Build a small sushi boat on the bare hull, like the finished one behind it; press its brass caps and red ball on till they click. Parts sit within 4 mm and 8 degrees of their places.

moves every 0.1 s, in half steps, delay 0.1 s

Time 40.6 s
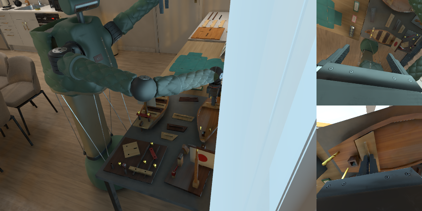C535 R571705529501600499462500408005e470621457 L503571585500600500473500404110e508554704

R498506504
R498502504
R497500502
hold
R497498500
R499498498500500500500
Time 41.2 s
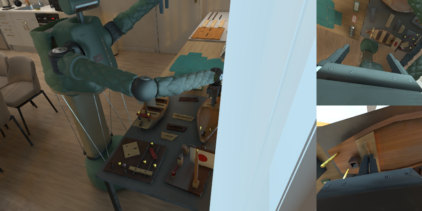C535 R572707530501600500462500408005e470623458 L503571585500600500473500404110e508553704

hold
R497498500500500500513
hold
hold
hold
R497494500500500500506
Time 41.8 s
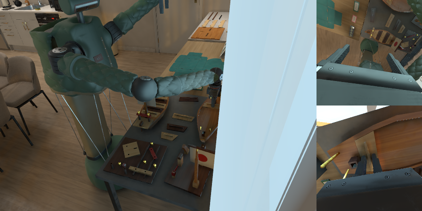C535 R572707530500600500462500408018e470623459 L503571585500600500473500404110e508554704

R497482500
R496464495
R491440484
R484426469
R472434443
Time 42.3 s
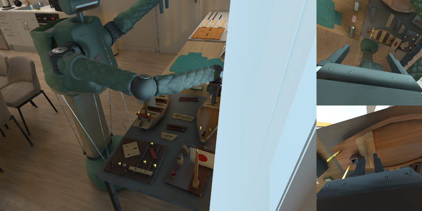C535 R571701529500600499462500408024e469619457 L503571585500600500473500404110e508553704

R458456419
R453480405
R451496399
R449508403e448506442
R446510406e444504442
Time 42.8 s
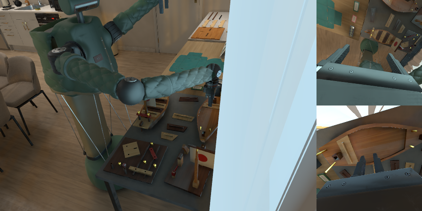C535 R561691507501600500462500407024e456614439 L503571584500600500473500404110e508554704

R435508414e442506444
R422510424
R410512438
R400508451
R395510472
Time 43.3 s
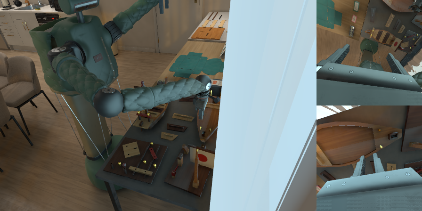C535 R542695486501600499462500408024e436613420 L503571585500600500473500404110e508553704

R391512482
R390512491e433504461 Le507504490
R391514495e436502466
R394524496
R402538497
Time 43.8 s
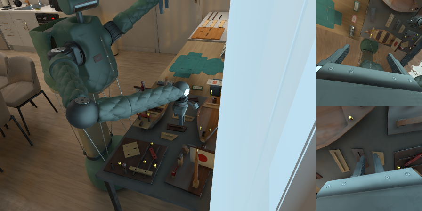C535 R514698481501600499462500407024e415613407 L503571584500600500473500404110e508554704

R430548498
R452554499
R477540500
R493524500
R498512501
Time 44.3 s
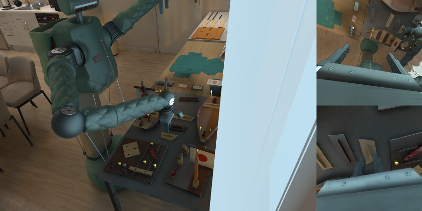C535 R497711480501600500462500407024e404619403 L503571584500600500473500404110e508554704

hold
hold
hold
hold
hold
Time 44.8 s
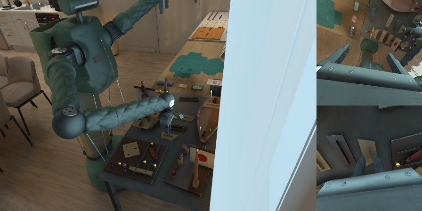C535 R497712480500600500462500408024e404620403 L503571584500600500473500404110e508554704

hold
hold
hold
R500498503
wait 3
R496506501501502502500
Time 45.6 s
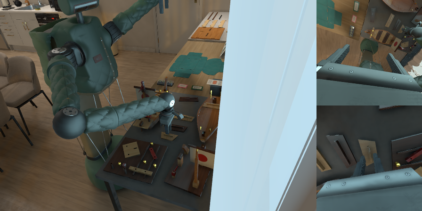C535 R497713480500600500462500408024e404620403 L503571584500600500473500404110e508554704

R494518502
R495528504
R497530502e512516506
R497524500e512510506
R497516500
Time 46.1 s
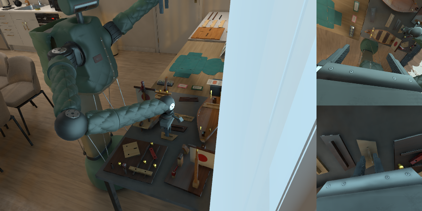C535 R497718481499600500461500408024e405623403 L503571584500600500473500404110e508554704

R498506501500502500500
hold
hold
R497498500500500500476
hold
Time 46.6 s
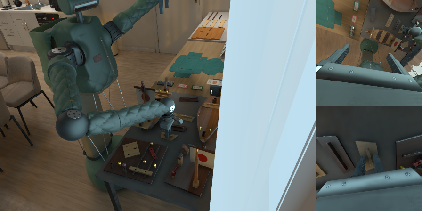C535 R497721481499600500460500408024e406624404 L503571584500600500473500404110e508554704

hold
hold
hold
hold
R498484501
R501468502
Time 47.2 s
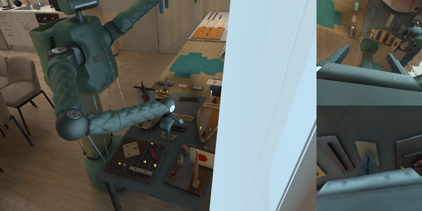C535 R496721480499600500460500408005e406624404 L503571584500600500473500404110e508554704

R508442501
R517422502
R535412503
R555416506e542462516
R575430506
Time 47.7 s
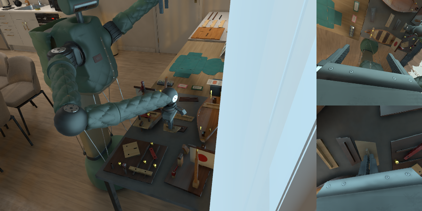C535 R503703481499600500460500408005e407617404 L503571584500600500473500404110e508554704

R589448508500498500500
R597464509
R599474508
R600484506
R602490508e584504554
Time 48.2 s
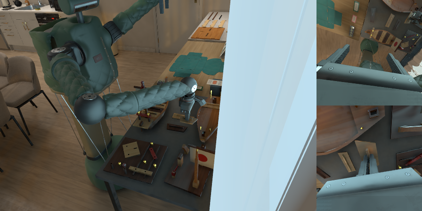C535 R528693483499600501461500408005e423612412 L503571584500600500473500404110e508554704

R599502508
R592516505
R568532503
R541540501
R517536499
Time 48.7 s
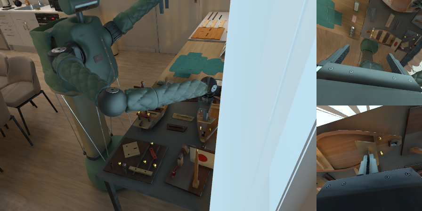C535 R551697484499600501461500408005e441614425 L503571585500600500473500404110e508554704

R504524499
R499510498
hold
hold
R497498500
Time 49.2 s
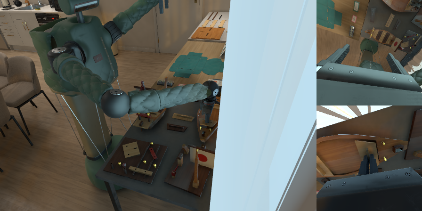C535 R553702485499600500461500408005e444618427 L503571585500600500473500404110e508553704

hold
hold
R496496498
R495496496
hold
hold
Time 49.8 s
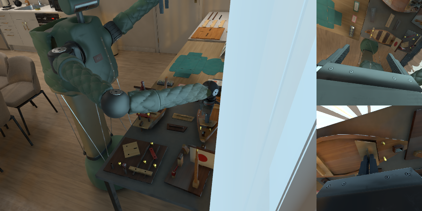C535 R553702484499600500461500408005e444618426 L503571585500600500473500404110e508553704

hold
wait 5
R499504498500498500500
R500512500
R498516501
R497512500
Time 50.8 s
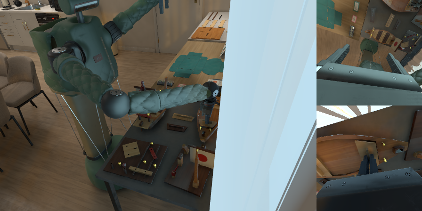C535 R553703484499600500462500408005e444619427 L503571585500600500473500404110e508554704

R496508498
R496508498
R496506495
R496504495
hold
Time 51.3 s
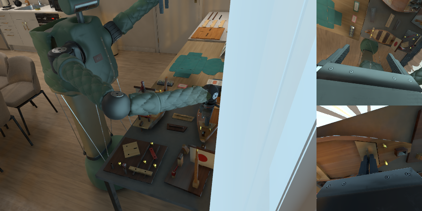C535 R553707484499600500462500408005e444620427 L503571585500600500473500404110e508554704

R496500498
hold
hold
R497498500500498500513
hold
R497498500500500500500
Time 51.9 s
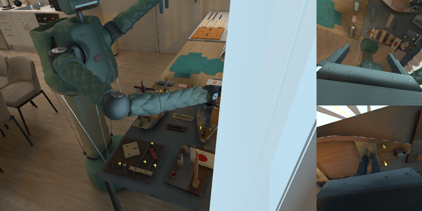C535 R553707483499600500463500407019e444621427 L503571585500600500473500404110e508554704

hold
R497494500
R497482500
R494470499500500500506
R478462504
R457462513500498500500e485482487
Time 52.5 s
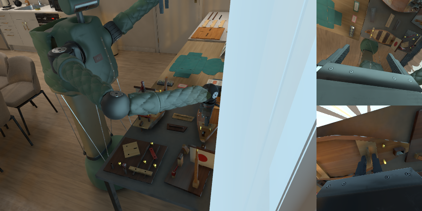C535 R552704484499600500463500407018e443619426 L503571585500600500473500404110e508554704

R429476522e473488478
R407496530500496500500e463496471
R400512534500496500500
R400520534500496500500
R401524532
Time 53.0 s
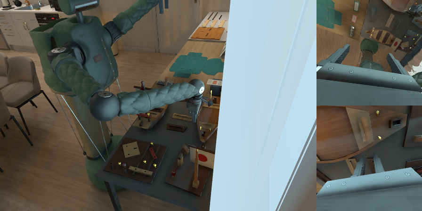C535 R533701490500600500465500406024e434616418 L503571585500600500473500404110e508554704

R403530531500496500500
R419532526
R440532520
R464526512501498502500
R482520506
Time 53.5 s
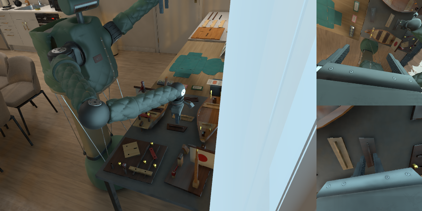C535 R511709498500600499467500406024e425620413 L503571585500600500473500404110e508554704

R494510502
hold
hold
R497496500
hold
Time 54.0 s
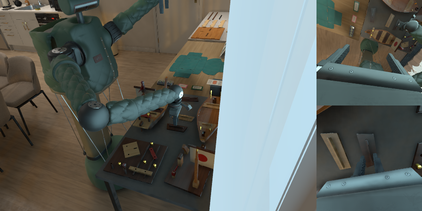C535 R509713498500600500468500405024e424622413 L503571584500600500473500404110e508554704

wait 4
R498498501
hold
hold
hold
R497506500e505504504
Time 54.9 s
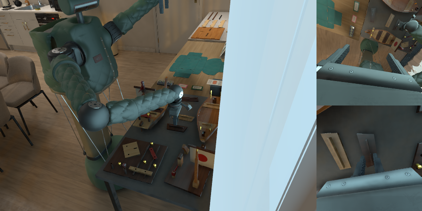C535 R509713499500600500468500405024e424622413 L503571585500600500473500404110e508554704

R497518500500502497500e506510505
R497528500
R497532500500502500500
R499524498
R499516498
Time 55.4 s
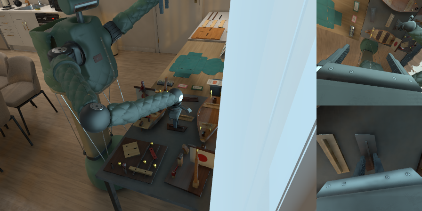C535 R509719499500600500467500406024e425624413 L503571584500600500473500404110e508554704

R497506500
hold
hold
R499498498500500500476
R499498498
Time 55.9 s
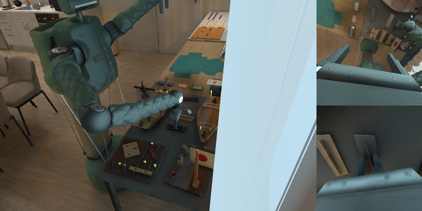C535 R509721499500600500467500406024e425625414 L503571585500600500473500404110e508554704

hold
hold
hold
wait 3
R497484500
R500468500
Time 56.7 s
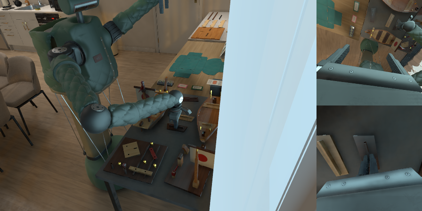C535 R509721498500600500467500406005e425625414 L503571585500600500473500404110e508554704

R506444501
R514424499
R533414497500502500500e519458508
R556420498500504500500
R578438496
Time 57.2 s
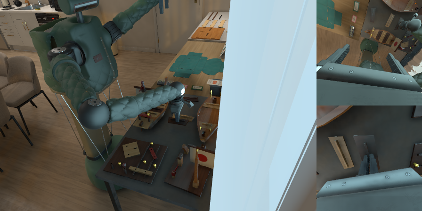C535 R513706498500600500466500406005e426618413 L503571584500600500473500404110e508554704

R590460497500502500500
R599480495499504498500
R601492494
R599500495500502497500
R590506497500502497500
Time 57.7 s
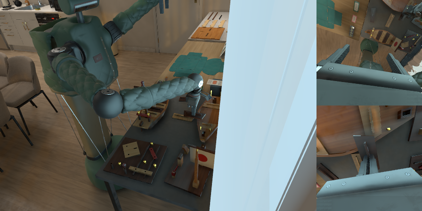C535 R539697497500600500463500407005e439614423 L503571585500600500473500404110e508554704

R575512496499502498500e557516552
R556516495499502498500e547516545
R535518496
R513516497
hold
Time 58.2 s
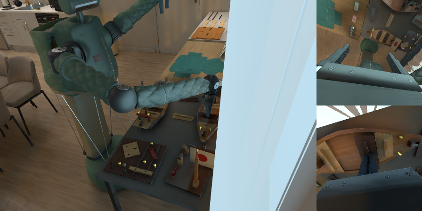C535 R557700496500600500462500408005e450617433 L503571585500600500473500404110e508553704

hold
R497496500
hold
hold
hold
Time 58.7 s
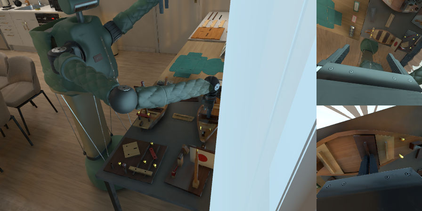C535 R558702496501600500462500408005e451618433 L503571585500600500473500404110e508553704

hold
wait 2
R497504500
R497512500
R497514500
R497512500
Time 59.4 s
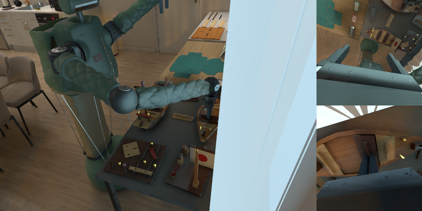C535 R558704496500600500462500408005e451619433 L503571585500600500473500404110e508553704

R496510498
R496508495
R496504495
R496504495
hold
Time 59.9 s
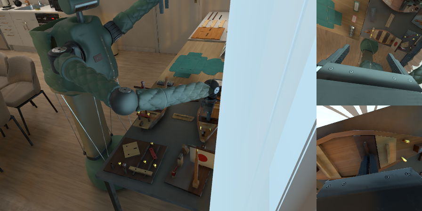C535 R558707496500600500462500408005e451620433 L503571585500600500473500404110e508553704

hold
hold
R497498500500500500513
hold
hold
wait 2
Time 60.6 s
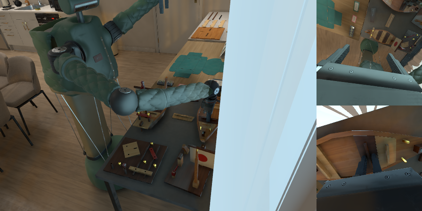C535 R558707495500600500462500408018e451621433 L503571585500600500473500404110e508553704

hold
R497488500
R497476500
R494464509500500500506
R489458528
R482462556500496500500
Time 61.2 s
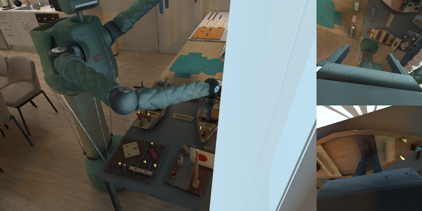C535 R557704496500600500462500408018e451619433 L503571585500600500473500404110e508553704

R476478581500492500500
R471494597500490500500
R471504600500490500500
R472510602500490500500e541508547
R472512599500490500500
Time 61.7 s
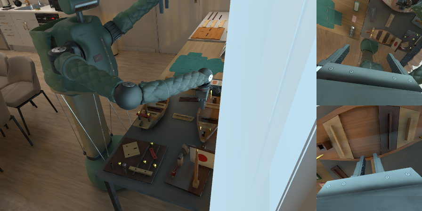C535 R552699518500600499468500405024e456617439 L503571585500600500473500404110e508553704

R470510603502490499500
R469510601503490500500
R469512601501490502500
R470512603500490500500
R472512602500490500500
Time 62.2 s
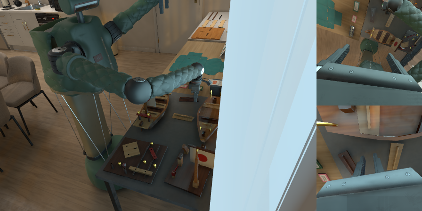C535 R544703545500600500477500403024e465619451 L503571585500600500473500404110e508553704

R474514598500490500500
R475520587500492500500
R478524570502494499500
R486524544502496499500
R491520524
